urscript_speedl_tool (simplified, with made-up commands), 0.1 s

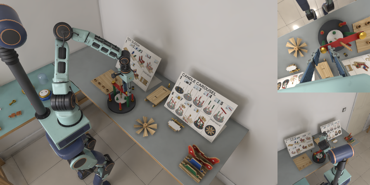R -76 962 922, 1 100 0, -61 1 79, 36. Base. Camera 1148, 0 73 69, 100 0 0

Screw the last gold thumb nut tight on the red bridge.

speedl(in_tool([0.004, 0.009, 0.001, -0.01, 0.11, -1.97]), a=5)
rq_move(188)
set_base([0.000, 0.000, 0.00])
